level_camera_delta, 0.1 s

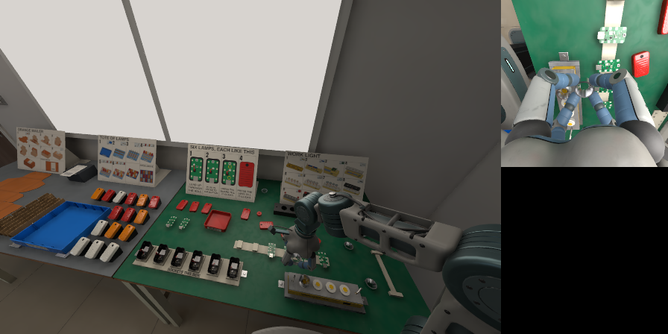R 162 605 307, -1 100 1, 83 0 55, 31, tips 0 -26 157, 25 0 158, 0 24 158, -25 0 157. Base. Camera 712, 0 57 82, 100 0 0

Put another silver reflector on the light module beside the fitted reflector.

R538496465499499499485t500503499i493500497m500493497r507500497
